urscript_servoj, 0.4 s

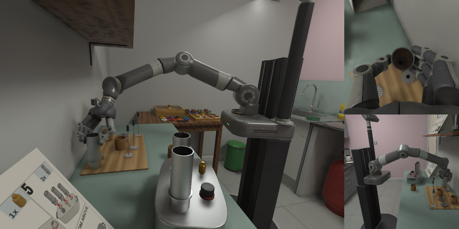R joints 11 62 38 63 -11 57 -2, 790 262 135, 11 60 -79, 98 -19 0, 48, tips 0 -35 175, 30 33 177, 0 36 178, -30 32 177. Torso joints 743. Base. Camera 446 896 419, 2 -97 -24, -100 -3 4
servoj([0.1939, 1.0742, 0.6582, 1.1049, -0.1876, 1.0022, -0.0290])
rq_move(174)
set_thumb([0.000, -0.035, 0.175])
set_index([0.030, 0.033, 0.177])
set_middle([0.000, 0.036, 0.178])
set_ring([-0.030, 0.032, 0.177])
set_torso([0.743])
set_base([0.000, 0.000, 0.0000])

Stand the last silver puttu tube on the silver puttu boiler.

servoj([0.1940, 1.0652, 0.6585, 1.1047, -0.1877, 1.0101, -0.0277])
rq_move(201)
set_thumb([0.000, -0.026, 0.174])
set_index([0.030, 0.029, 0.177])
set_middle([0.000, 0.026, 0.177])
set_ring([-0.030, 0.028, 0.177])
